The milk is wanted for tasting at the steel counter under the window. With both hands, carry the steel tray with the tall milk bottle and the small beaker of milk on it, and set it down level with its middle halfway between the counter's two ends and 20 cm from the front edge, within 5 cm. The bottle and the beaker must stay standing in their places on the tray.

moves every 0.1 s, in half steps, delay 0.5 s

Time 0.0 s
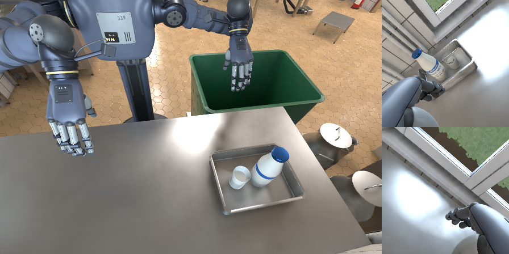C554 R443603319500600500518500402096t515488623i521606624m504606625r487607622l472604602e363582356 L544609388500600500482500598096t515512623i521394624m504394625r487393622l472396602e567604474

hold
Le499508496
Le496520484
Le495530476
Le493534473
Le492536471
Le489538466
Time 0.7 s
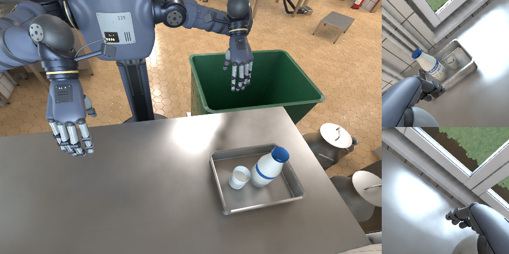C554 R443603319500600500518500402096t515488623i521606624m504606625r487607622l472604602e363582356 L544609388500600500482500598096t515512623i521394624m504394625r487393622l472396602e567604474

Le488538463
hold
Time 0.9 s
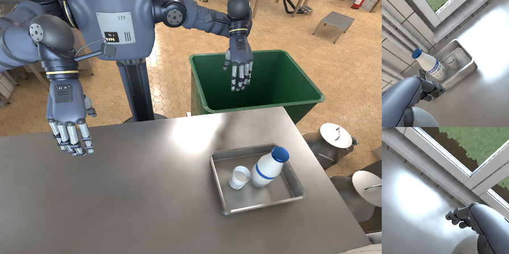C554 R443603319500600500518500402096t515488623i521606624m504606625r487607622l472604602e363582356 L544609388500600500482500598096t515512623i521394624m504394625r487393622l472396602e567606472

hold
Le499504496
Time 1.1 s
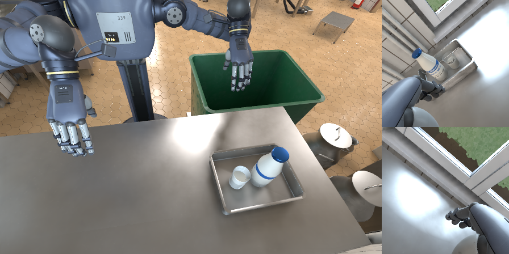C554 R443603319500600500518500402096t515488623i521606624m504606625r487607622l472604602e363582356 L544609388500600500482500598096t515512623i521394624m504394625r487393622l472396602e566610469

hold
hold
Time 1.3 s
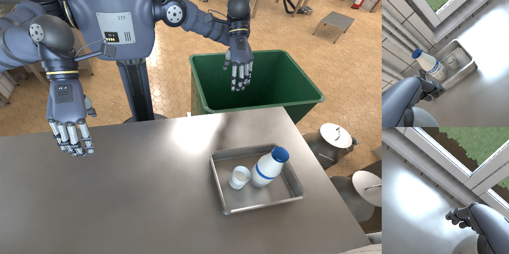C554 R443603319500600500518500402096t515488623i521606624m504606625r487607622l472604602e363582356 L544609388500600500482500598096t515512623i521394624m504394625r487393622l472396602e565614466

L502502494t500499500i500501500m500502500r500502500l500501501
L503506484498500499500t500490501i500510501m500510500r500510500l500507504e505488512
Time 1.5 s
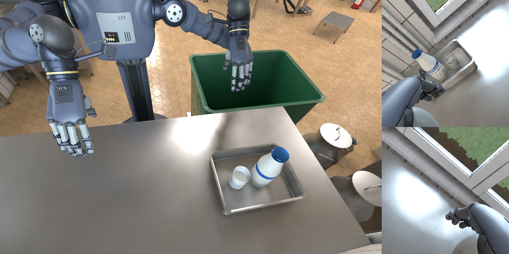C554 R443603319500600500518500402096t515488623i521606624m504606625r487607622l472604602e363582356 L544609388500600500482500598096t515512623i521394624m504394625r487393622l472396602e564617463

L508516467494500498500t500489501i500513501m500512500r500512500l500508504e507482519
L513524450492502498500t500485501i500514501m500512500r500512500l501508504e505486510
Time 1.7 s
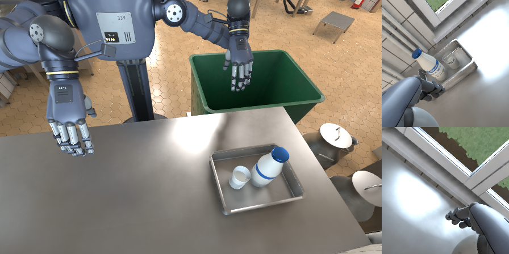C554 R443603319500600500518500402096t515488623i521606624m504606625r487607622l472604602e363582356 L544609388500600500482500598096t515512623i521394624m504394625r487393622l472396602e564617463

L518532432490502499500t500487500i500512500m500512500r500512500l501509504
L520536418490502499500t500487500i500512500m500512500r500512500l500507503
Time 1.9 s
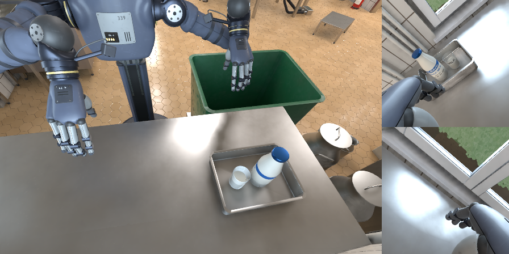C554 R443603319500600500518500402096t515488623i521606624m504606625r487607622l472604602e363582356 L544609388500600500482500598096t515512623i521394624m504394625r487393622l472396602e564618462

L521540412490502499500t500488500i500510500m500512500r500512500l500510502
L522540411488502497500t500488500i500511500m500512500r500512500l500513501
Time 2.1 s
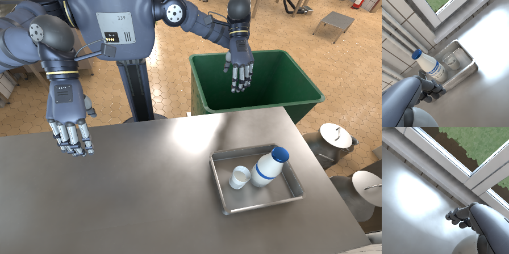C554 R443603319500600500518500402096t515488623i521606624m504606625r487607622l472604602e363582356 L544610385500600499482501598091t515507624i521401625m504400625r488399622l472399604e564616463

L522540411488500497500t500497500i500501500m500501500r500506500l500509500
L520540410488500499500t501487498i500507499m500503499r500505500l500507499
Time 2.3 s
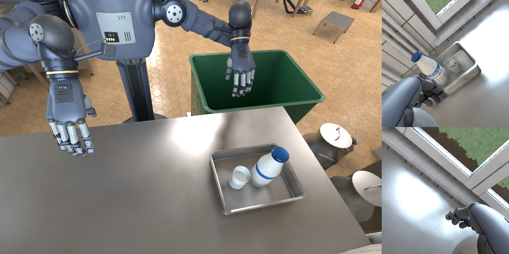C554 R443603319500600500518500402096t515488623i521606624m504606625r487607622l472604602e363582356 L546613379501600496483504598075t515498624i521409626m504407625r488407622l472404607e565615465

L519546412488502499500t500498500i500503500m500504500r500503500l500502500
L518550418488502499500t500498500m500505500l500503500
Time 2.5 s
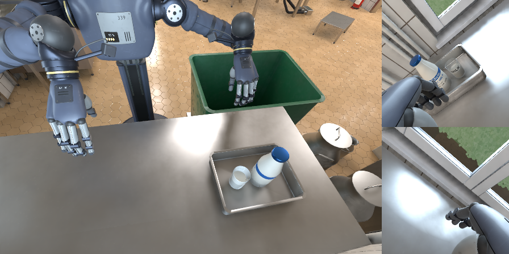C554 R443603319500600500518500402096t515488623i521606624m504606625r487607622l472604602e363582356 L548617370501600493483507598060t515490624i521417626m504415625r488415622l472410609e565613463

L515548434488502499500m500501500
L512542451488502497500t500488498i500507499m500502499l500501500
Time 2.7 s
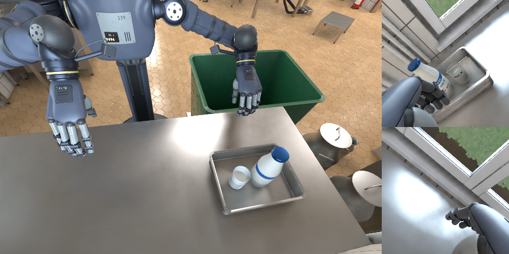C554 R443603319500600500518500402096t515488623i521606624m504606625r487607622l472604602e363582356 L551622361502599490484510598046t515484624i521423626m504422625r488422622l473419610e566613459

L506534473488502497500t499500500i500501500m500501500
L501526490490500497500t500502500i500499500
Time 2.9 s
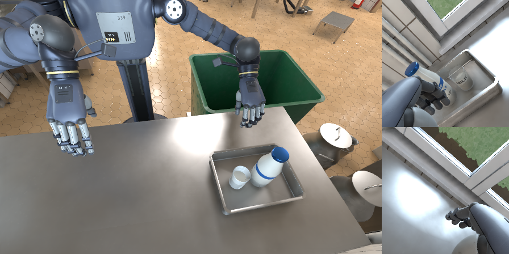C554 R443603319500600500518500402096t515488623i521606624m504606625r487607622l472604602e363582356 L553626351502599486484514598042t516479624i521424625m504421625r488423622l472422609e564616453

L501516498492500498500
L500510500
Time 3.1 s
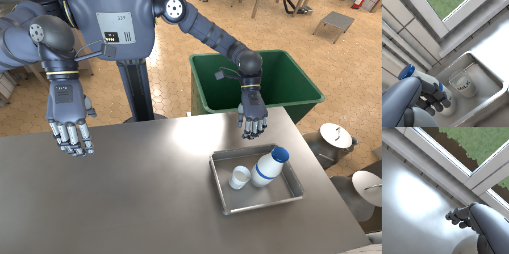C554 R443603319500600500518500402096t515488623i521606624m504606625r487607622l472604602e363582356 L555632342502598483485517597039t515480624i521426626m504425625r488425622l472423609e562620448

hold
hold
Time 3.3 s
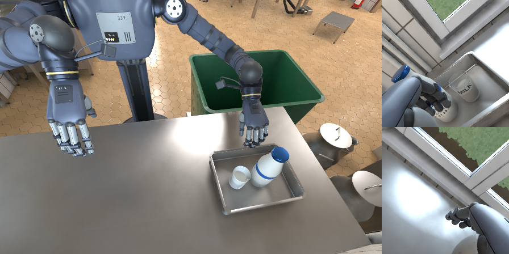C554 R443603319500600500518500402096t515488623i521606624m504606625r487607622l472604602e363582356 L556636338503598479486521597032t515475624i521429625m504425625r488425622l472424609e560623446

hold
L502510501t500496500i500505500m500505500r500505500l500505500
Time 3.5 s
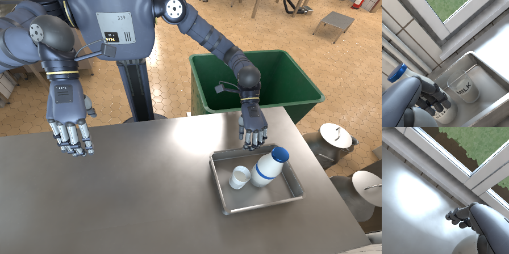C554 R443603319500600500518500402096t515488623i521606624m504606625r487607622l472604602e363582356 L556638337504597476486524596036t515478624i521427625m504426625r488425622l472424609e559625446

L504520501499500502500
L504534499i500505500m500505500r500505500
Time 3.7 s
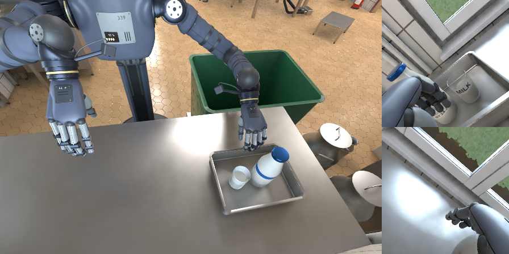C554 R443603319500600500518500402096t515488623i521606624m504606625r487607622l472604602e363582356 L556639337504597475487525596038t515480624i521426625m504426625r488425622l472424609e559626447

L505544497t500497500i500505500m500505500r500505500l500505500
L503552497t500497500i500505500m500505500r500505500l500505500
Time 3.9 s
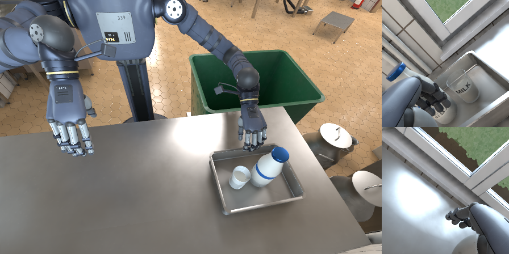C554 R443603319500600500518500402096t515488623i521606624m504606625r487607622l472604602e363582356 L556639337504597475487526596039t515480624i521426625m504426625r488425622l472424609e559626447

L501548496i500505500m500505500r500505500l500505500
L501536498t500497500i500506500m500505500r500505500l500506500
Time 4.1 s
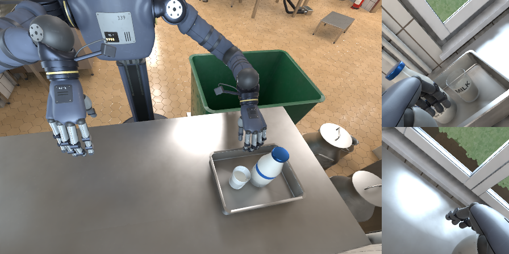C554 R443603319500600500518500402096t515488623i521606624m504606625r487607622l472604602e363582356 L557641337504597475487525596035t515478624i521429626m504428625r488428622l472426609e559626448

L499524498t500497500i500506500m500505500r500505500l500506500
L501512498t500497500i500506500m500505500r500505500l500506500
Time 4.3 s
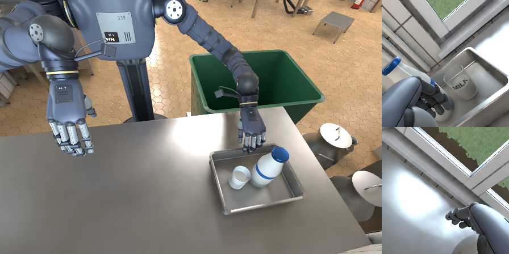C554 R443603319500600500518500402096t515488623i521606624m504606625r487607622l472604602e363582356 L557645337503597475486526596030t515476624i521432625m504431625r488431622l472429609e558627449

L500504500t499496500i500506500m500505500r500505500l501506500
Lt499496500i500506500m500505500r500505500l501506500
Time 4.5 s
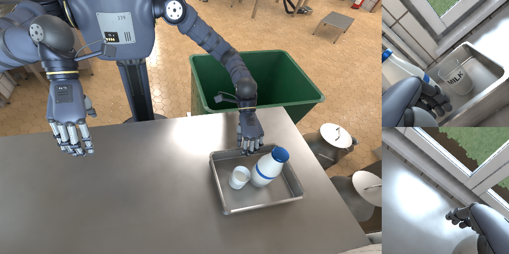C554 R443603319500600500518500402096t515488623i521606624m504606625r487607622l472604602e363582356 L558650336503597475486526596025t515474624i521435626m504434625r488434622l472432609e557629449

Lt500496500i500506500m500505500r500505500l500506500
Lt500496500i500505499m500505500r500505500l500505500
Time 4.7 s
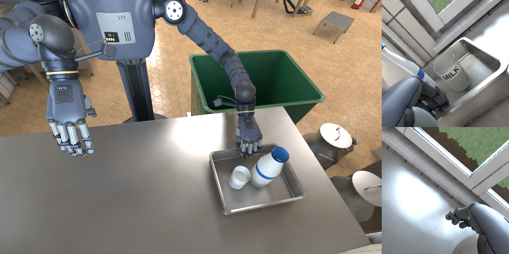C554 R443603319500600500518500402096t515488623i521606624m504606625r487607622l472604602e363582356 L558654336503597475486526596020t515473624i521438626m504437625r488437622l472436609e556631450

Lt500496500i500502499m500505500r500505500
Lt500496500m500504500l501500499
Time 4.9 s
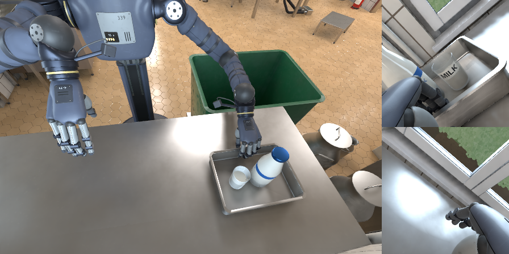C554 R443603319500600500518500402096t515488623i521606624m504606625r487607622l472604602e363582356 L558655336503597475486526596015t516471624i521442626m504440625r488440622l472439609e555631450

Lt500496501m500501500
Lt500496500r500501499
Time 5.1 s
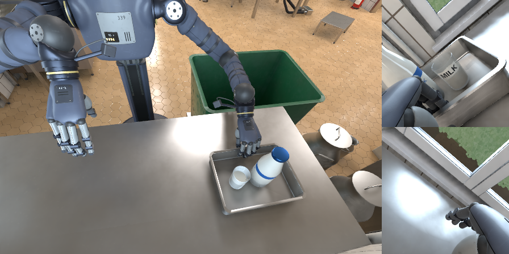C554 R443603319500600500518500402096t515488623i521606624m504606625r487607622l472604602e363582356 L557655336503597475486526596009t515469624i521445626m504443625r488443622l473443610e555631450

Lt500495500
L498500508t501493497i500504498m500504498r500502499
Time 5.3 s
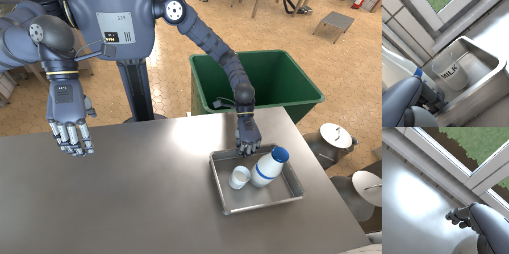C554 R443603319500600500518500402096t515488623i521606624m504606625r487607622l472604602e363582356 L558655336503597474486526596005t515466624i521447626m504446626r488446622l472445610e555631450

L494500515t502481492i499512495m500508496r501504498
L485500531500502500500t504470485i498518492m501512494r501506497l500501500
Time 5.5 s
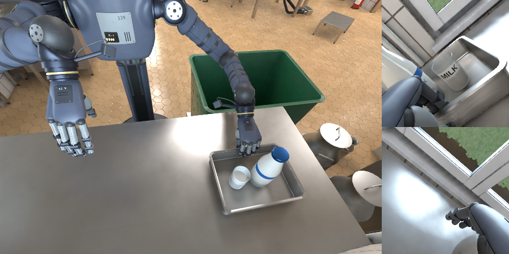C554 R443603319500600500518500402096t515488623i521606624m504606625r487607622l472604602e363582356 L558655336503597475487526596002t515464624i521447625m504448626r487448622l473445609e555631450

L475498545t504469484i498519491m501512494r501506497l500502500
L470498554500502500500l500501500e501500552
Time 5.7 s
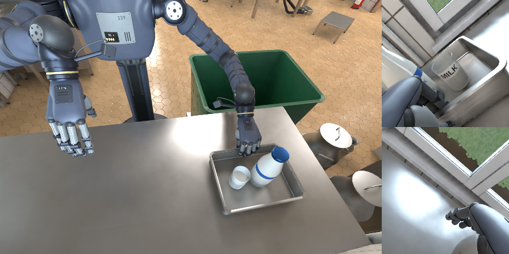C554 R443603319500600500518500402096t515488623i521606624m504606625r487607622l472604602e363582356 L558655336503597475487526596001t515463625i521446626m504447626r487447622l473445609e555631450

L468498559r501504498l500501500
L468498559499502502500i497520491r501505498l500501500
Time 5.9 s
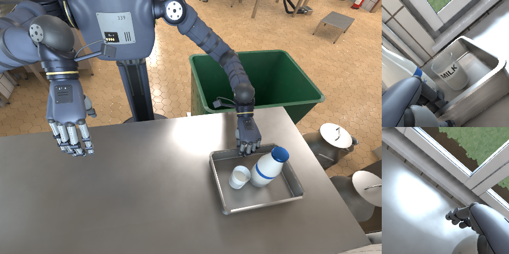C554 R443603319500600500518500402096t515488623i521606624m504606625r487607622l472604602e363582356 L557655336503597475487526596000t515461624i521446625m504447626r487447622l473444609e555631450

L469498558499502502500
L472498554500502500500
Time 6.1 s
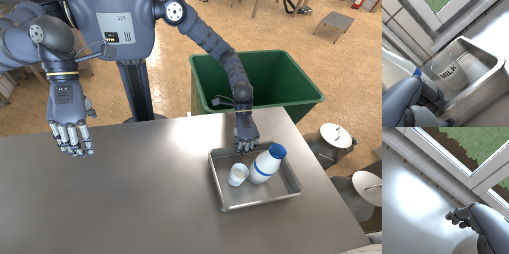C554 R443603319500600500518500402096t515488623i521606624m504606625r487607622l472604602e363582356 L555655341503597475487526596000t516460624i525448625m504448626r487448621l473445609e556630455

L473498548500502500500
L480498534500502500500
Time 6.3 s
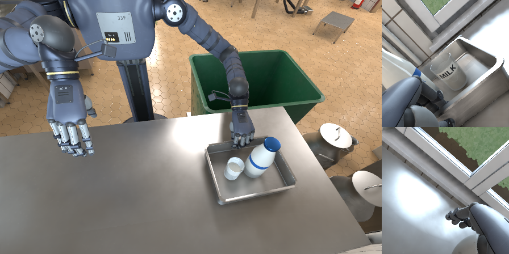C554 R443603319500600500518500402096t515488623i521606624m504606625r487607622l472604602e363582356 L553655346503597474488526596000t515459623i522447625m503448626r487448621l473445609e556631458

L488498521
hold
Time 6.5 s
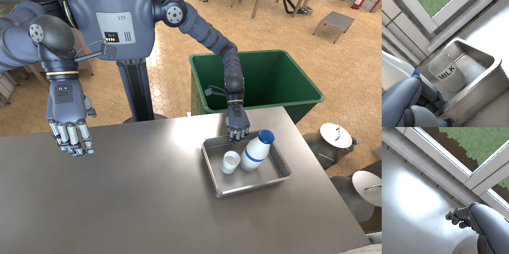C554 R443603319500600500518500402096t515488623i521606624m504606625r487607622l472604602e363582356 L549655352502597474489526596000t515459623i521447626m503448626r488449621l473446609e556630465

Li499521489m502511494r500503499l500501500
hold
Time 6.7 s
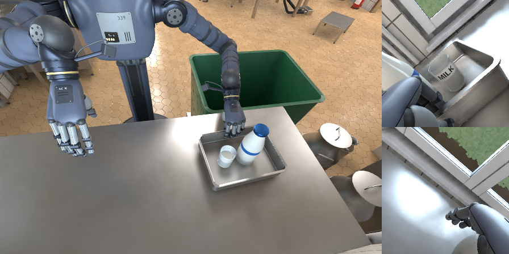C554 R443603319500600500518500402096t515488623i521606624m504606625r487607622l472604602e363582356 L546655357503596474489526596000t515459623i521447626m503449626r488449621l473446609e556629470

hold
R505502504t500508501i500492501m500492500r500492500l500494503 L499496502t501484494i500511496m500506497r501501499
